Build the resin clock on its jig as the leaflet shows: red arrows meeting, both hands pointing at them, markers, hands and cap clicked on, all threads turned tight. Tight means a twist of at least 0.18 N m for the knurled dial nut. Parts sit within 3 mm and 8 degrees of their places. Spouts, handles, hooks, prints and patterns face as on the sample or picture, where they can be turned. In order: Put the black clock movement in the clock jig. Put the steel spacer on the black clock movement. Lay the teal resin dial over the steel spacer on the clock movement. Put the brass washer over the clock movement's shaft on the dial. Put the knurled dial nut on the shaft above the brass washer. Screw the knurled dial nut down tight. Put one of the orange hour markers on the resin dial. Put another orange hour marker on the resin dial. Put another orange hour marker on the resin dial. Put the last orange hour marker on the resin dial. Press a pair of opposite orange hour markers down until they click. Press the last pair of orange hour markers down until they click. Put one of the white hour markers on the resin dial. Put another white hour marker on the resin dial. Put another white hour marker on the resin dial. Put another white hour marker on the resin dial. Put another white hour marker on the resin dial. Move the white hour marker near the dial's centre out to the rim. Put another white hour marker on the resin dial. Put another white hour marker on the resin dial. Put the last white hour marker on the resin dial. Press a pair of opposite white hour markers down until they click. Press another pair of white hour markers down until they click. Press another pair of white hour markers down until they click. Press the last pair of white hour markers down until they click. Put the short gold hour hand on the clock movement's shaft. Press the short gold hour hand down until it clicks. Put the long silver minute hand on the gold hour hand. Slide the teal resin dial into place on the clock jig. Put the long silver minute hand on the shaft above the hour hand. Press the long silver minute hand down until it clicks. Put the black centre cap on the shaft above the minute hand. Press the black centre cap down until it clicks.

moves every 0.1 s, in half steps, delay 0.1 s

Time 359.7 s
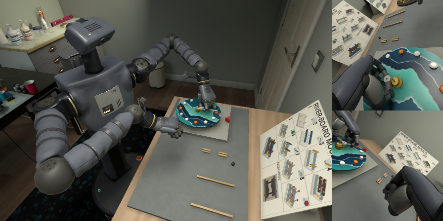C540 R502652392529595508596471501000t521544580i517547624m506544574r490540566l478539560e417610322 L540666448490599497467500594006t517467606i518440608m506455563r489457556l478458551e501605545

hold
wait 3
L499502504
L501502504
hold
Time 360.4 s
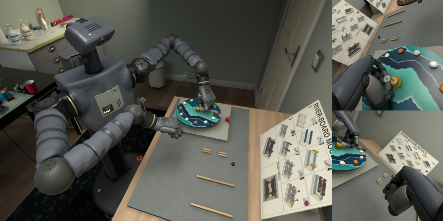C540 R502652392529595508596471501000t521544580i517547624m506544574r490540566l478539560e417610322 L540667448490599497467500594006t517467606i518440608m506455563r489457556l478458551e501605545

hold
L497500501
hold
Lt500498499i501503498
Lt499500500i500501500
Lt500502500i500499500
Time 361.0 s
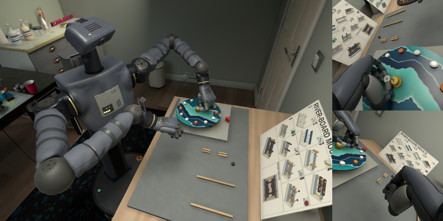C540 R502652392529595508596471501000t521544580i517547624m506544574r490540566l478539560e417610322 L540667448490599497467500594006t517468606i518439608m506455563r489457556l478458551e501605545

Lt500504501i500497500
hold
Lt500502500i500498500
Lt500500499m500501504r500500503l500501501
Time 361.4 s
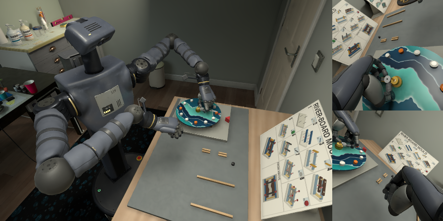C540 R502652392529595508596471501000t521544580i517547624m506544574r490540566l478539560e417610322 L540667448490599497467500594011t517471607i518436608m506455563r489457556l478458551e501605545

Li499499500m500502507r500501504l501503503
Lm500502507r500502507l501502505
Lm500500506l501501503
L497494503496500499500m500500505r500500503l500500502
